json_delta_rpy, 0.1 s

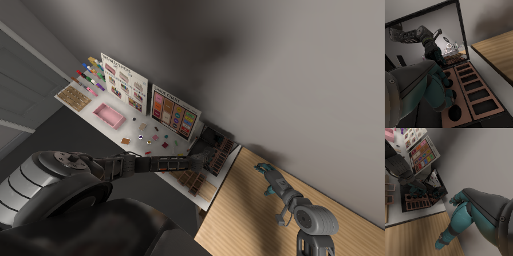R 379 -233 264, 0 1 -100, 70 71 1, 96, tips 15 -12 123, 21 106 124, 4 106 125, -13 107 122. L 390 -1 4, 2 -28 -96, -99 -12 1, 4, tips 17 -33 106, 18 -60 108, 7 -44 66, -10 -41 59. Base. Head 35 69. Camera 206 32 897, 30 21 -93, 57 -82 0

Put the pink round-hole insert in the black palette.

{"left": {"position": {"x": 0.2, "y": -0.2, "z": 1.4}, "grip": 0.05, "index": {"index_x": -0.8, "index_y": -1.7, "index_z": -0.3}, "middle": {"middle_x": 0.0, "middle_y": 1.7, "middle_z": 2.0}}}
